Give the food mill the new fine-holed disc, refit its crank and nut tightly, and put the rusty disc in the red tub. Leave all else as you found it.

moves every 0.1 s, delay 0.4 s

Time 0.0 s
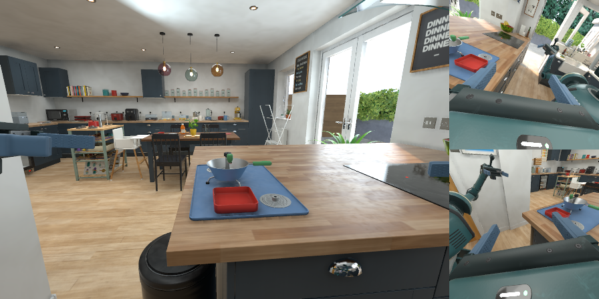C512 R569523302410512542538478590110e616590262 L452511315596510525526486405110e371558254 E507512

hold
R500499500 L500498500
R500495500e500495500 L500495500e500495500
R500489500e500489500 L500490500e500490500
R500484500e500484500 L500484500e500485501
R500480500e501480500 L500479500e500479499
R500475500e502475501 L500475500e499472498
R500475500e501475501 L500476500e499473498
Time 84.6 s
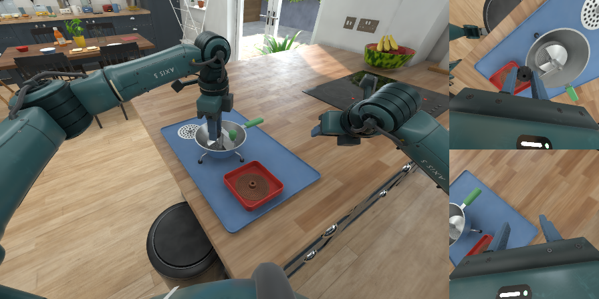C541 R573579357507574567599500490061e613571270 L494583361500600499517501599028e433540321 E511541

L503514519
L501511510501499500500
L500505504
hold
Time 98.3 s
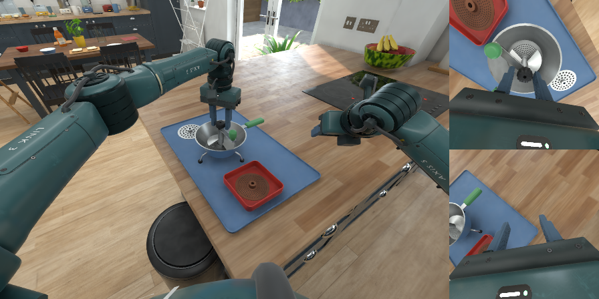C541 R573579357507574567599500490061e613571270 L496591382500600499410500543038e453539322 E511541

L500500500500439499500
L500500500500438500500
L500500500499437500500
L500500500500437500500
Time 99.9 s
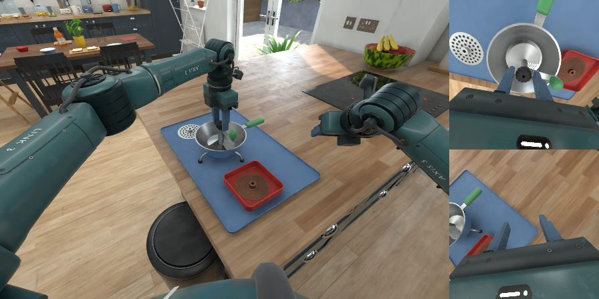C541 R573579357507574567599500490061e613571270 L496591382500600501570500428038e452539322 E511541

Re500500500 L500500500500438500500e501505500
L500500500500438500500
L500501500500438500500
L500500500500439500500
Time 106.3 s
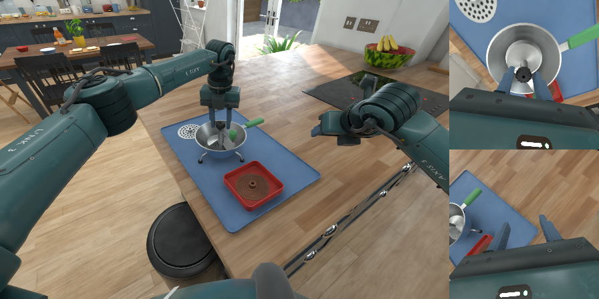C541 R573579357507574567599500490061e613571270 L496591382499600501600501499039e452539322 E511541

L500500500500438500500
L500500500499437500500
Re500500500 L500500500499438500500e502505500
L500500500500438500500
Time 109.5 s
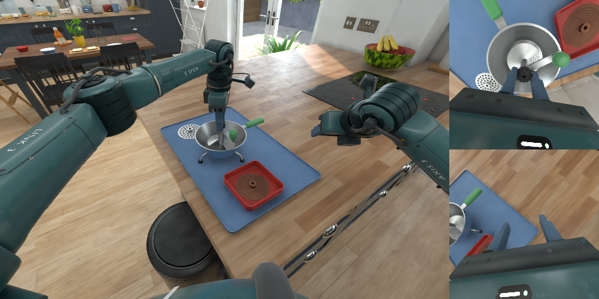C541 R573579357507574567599500490061e613571270 L496591382500600500478500402028e452539322 E511541

L501501499500562500500
L501501499500562500500
L501501499500558500510
L501501499500538500500
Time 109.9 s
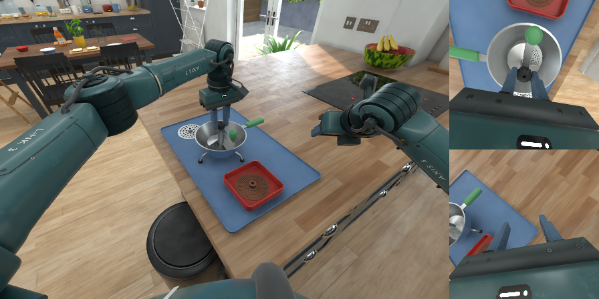C541 R573579357507574567599500490061e613571270 L496591383500600499410500456028e452539322 E511541

L501501500500516500500
hold
L499500500
hold
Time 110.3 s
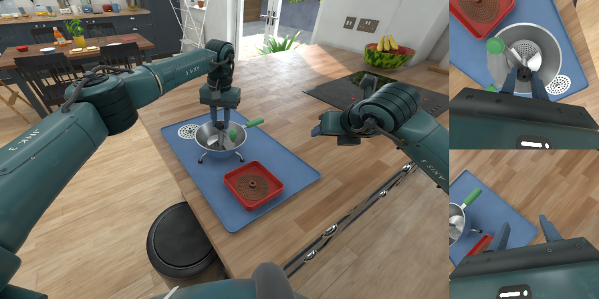C541 R573579357507574567599500490061e613571270 L496591382500600499407500537033e453539322 E511541

hold
hold
L500500500500477500500
L500500500500454500500
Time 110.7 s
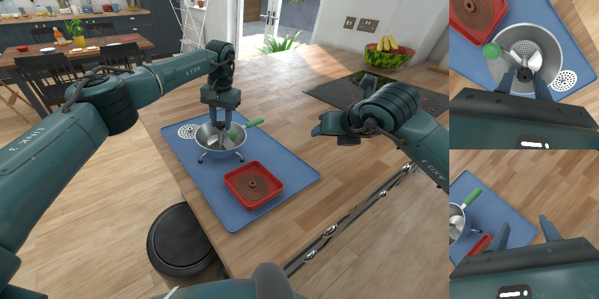C541 R573579357507574567599500490061e613571270 L496591382500600499410500543038e453539322 E511541

L500500501500443500500
L500500501500443499500
L501500500500444499500
L500500500500443500500
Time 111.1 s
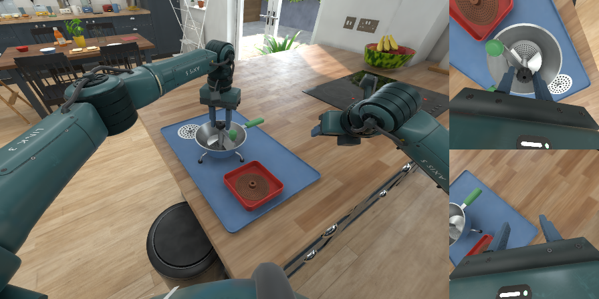C541 R573579357507574567599500490061e613571270 L496591382500600499403500523038e452539322 E511541

L500500500500443500500
L500500500500443500500
L500500500500444500500
L500500500500443500500
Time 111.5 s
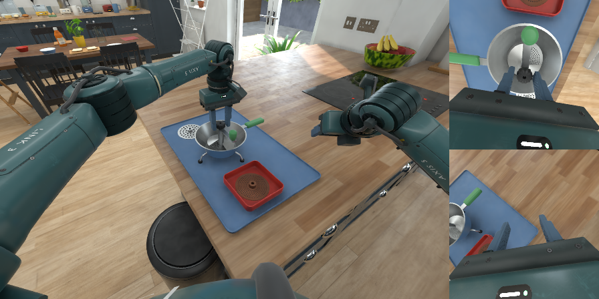C541 R573579357507574567599500490061e613571270 L496591382501600500416501445038e452539322 E511541

L500500500500443500500
L499500500500443500500
L499500500500443500500
L500500500500443499500
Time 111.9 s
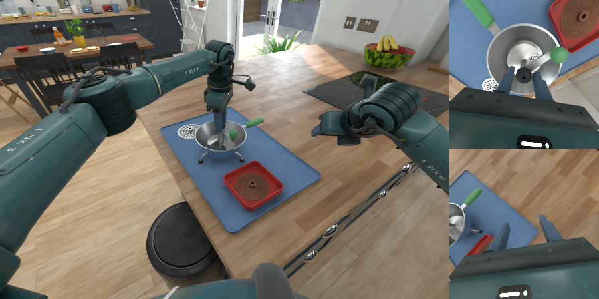C541 R573579357507574567599500490061e613571270 L496591382500600500483500401038e452539322 E511541

L500500500500443499500
L500500500500444500500
L500500500500443500500
L500500500500447500500
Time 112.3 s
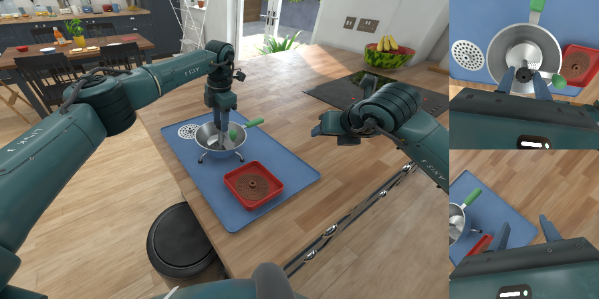C541 R573579357507574567599500490061e613571270 L496591382500600501561500420038e452539322 E511541

L500500500500466500500
L500500500
L500500500500498500500
L500500500500500500479
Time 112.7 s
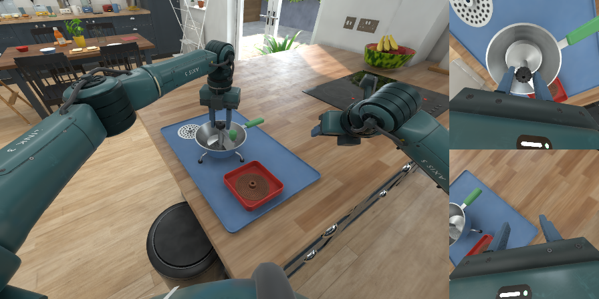C541 R573579357507574567599500490061e613571270 L496591382500600501599500489038e451540322 E511541

hold
hold
hold
hold
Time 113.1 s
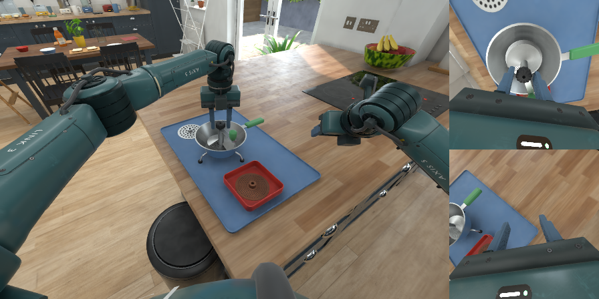C541 R573579357507574567599500490061e613571270 L496591382500600501600500510038e452540322 E511541

hold
L500501500500511500500
L500504500500529500500
L500507500500543500500
L501509500500549500500
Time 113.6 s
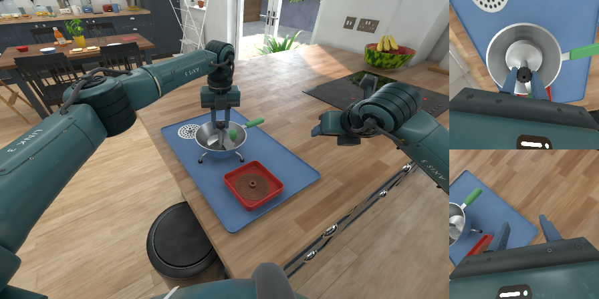C541 R573579357507574567599500490061e613571270 L496591382500600501600500510028e452540322 E511541

L501510500500550501500
L501510500500550501500
L501509500500550501500
L501509500500550501500
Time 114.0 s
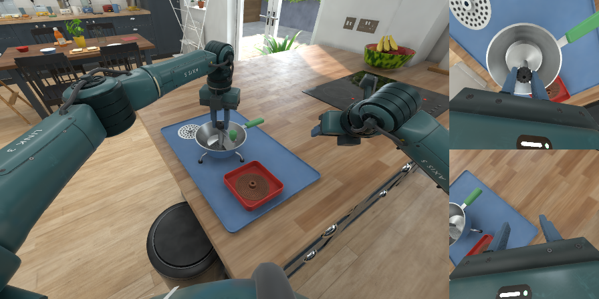C541 R573579358507574567599500490061e613571270 L496592383500600501594500466028e451540323 E511541

L501509500500550501500
L501509500500550500500
L501509500500544500500
L501509500500534501500
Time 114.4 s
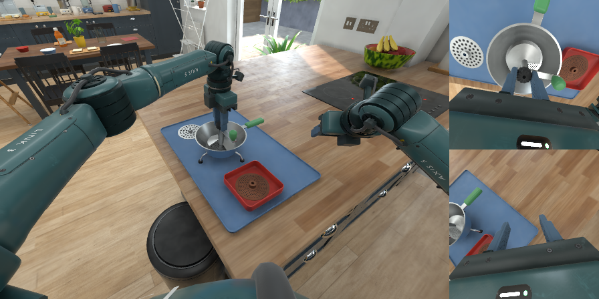C541 R573579358507574567599500490061e613571270 L496592383501600501549500413028e452540323 E511541

L501508500500526500500
L501509500500523500500
L501509500500522500500
L501509500500522500500
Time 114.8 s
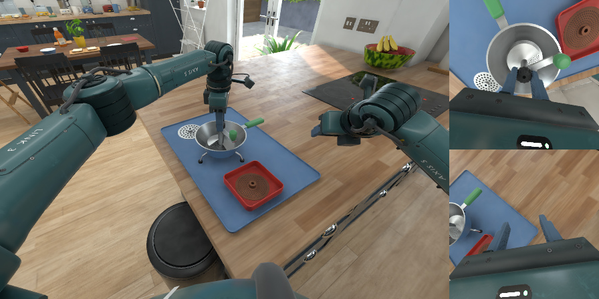C541 R573579358507574567599500490061e613571270 L496592383501600500487500401028e452539323 E511541

L501509500500522500500
L501509500500523500500
L501509500500523500500
L501509500500522500500
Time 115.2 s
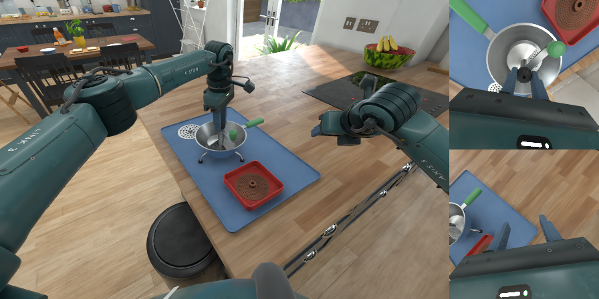C541 R573579358507574567599500490061e613571270 L496592383501600500455500411028e452539323 E511541

L501510500500522500500
L501510500500523500500
L501510500500520500500
L501509500500514500500
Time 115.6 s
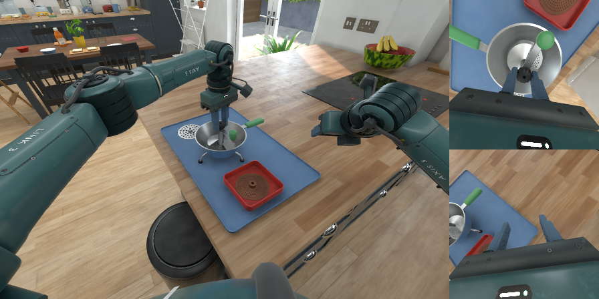C541 R573579358507574567599500490061e613571270 L496592383501600500430500429028e452539323 E511541

L501509500500510500500
L501510500500509500500
L500501501500500500500
hold
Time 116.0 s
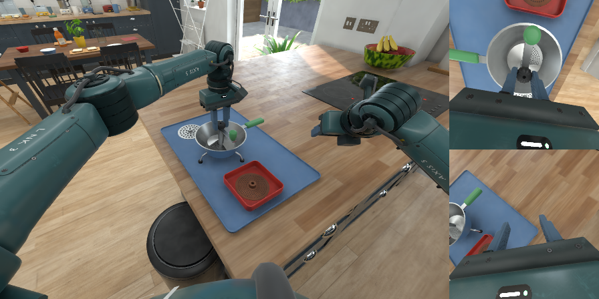C541 R573579358507574567599500490061e613571270 L496592383501600499413500451028e453539323 E511541

hold
L499501501500499500500
hold
L499501501500499500514
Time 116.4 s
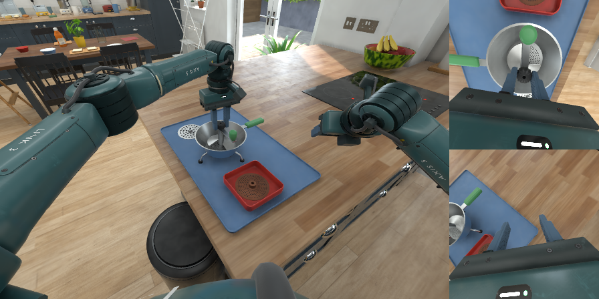C541 R573579357507574567599500490061e613571270 L496591383500600499411500455028e453539322 E511541

hold
hold
hold
hold
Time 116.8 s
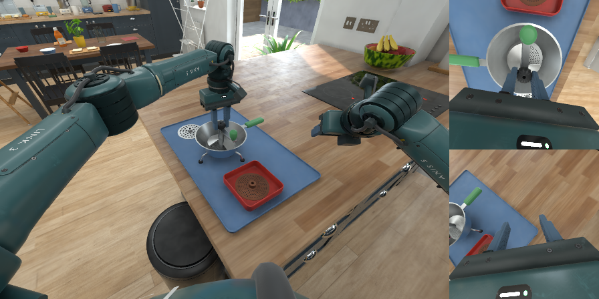C541 R573579358507574567599500490061e613571270 L496591383500600500411500455028e453539322 E511541

hold
L500490500
L499479499501500500505
L495470495505500498500
L490470491510500496511
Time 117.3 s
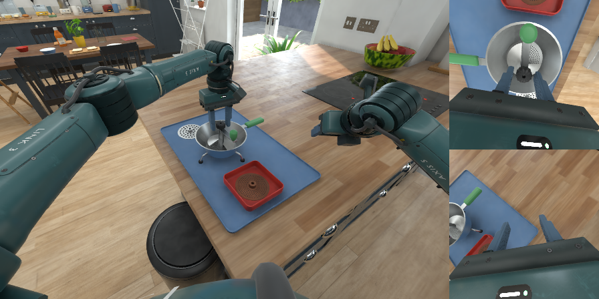C541 R573579357507574567599500490061e613571270 L496592383500600499411500454042e453539322 E511541

L485475487514500495500
L483482485517500494507
L483486484517500493500
L484487483516500493506
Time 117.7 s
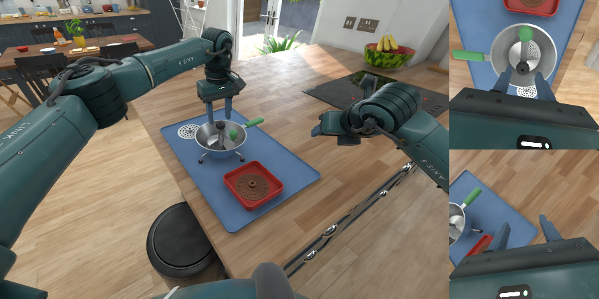C541 R573579357507574567599500490061e613571270 L495583381502600504411504454051e449536322 E511541

L485487484515500494500
L486488485514500495503
L489490489511500496500
L493493492508500497500
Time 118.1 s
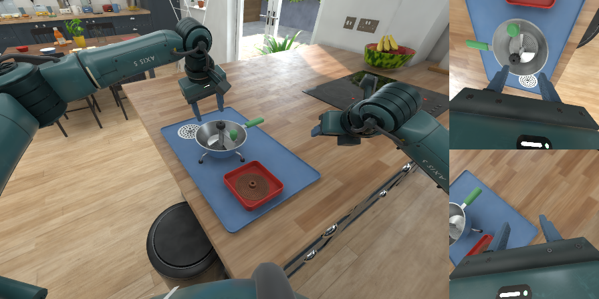C541 R573579357507574567599500490061e613571270 L488576375510596527412522457065e425534319 E511541

L497497496504501498500
hold
hold
hold
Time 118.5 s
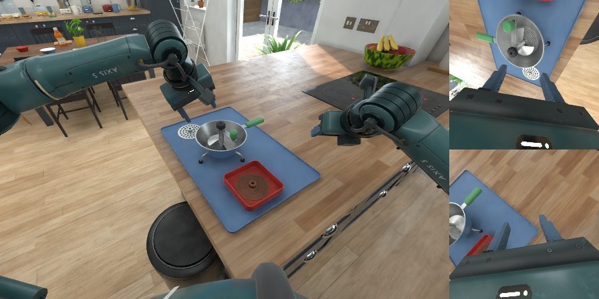C541 R573579357507574567599500490061e613571270 L483571370516588545414535462070e410534313 E511541

hold
hold
hold
hold
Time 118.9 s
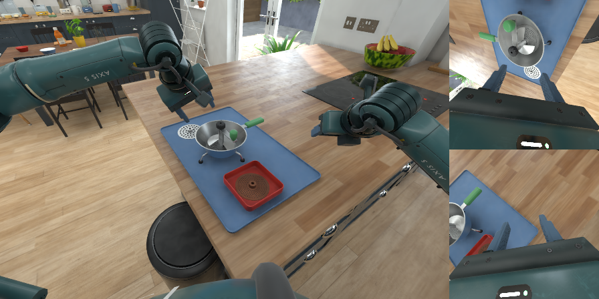C541 R573579357507574567599500490061e613571270 L483571369518587546414537464070e407534311 E511541

hold
hold
hold
hold
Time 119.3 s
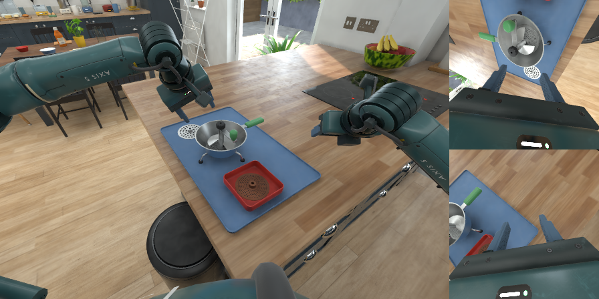C541 R573579357507574567599500490061e613571270 L483571369518587546414537463070e407534311 E511541

hold
hold
hold
hold
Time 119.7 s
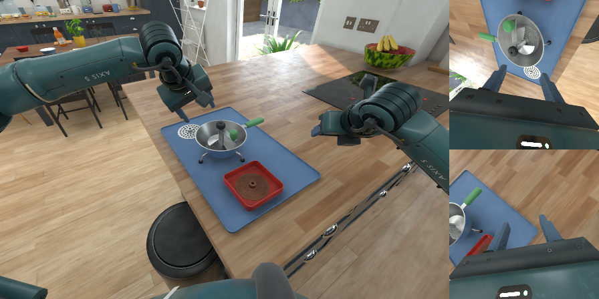C541 R573579357507574567599500490061e613571270 L483571369517587546414537463070e407534311 E511541

done
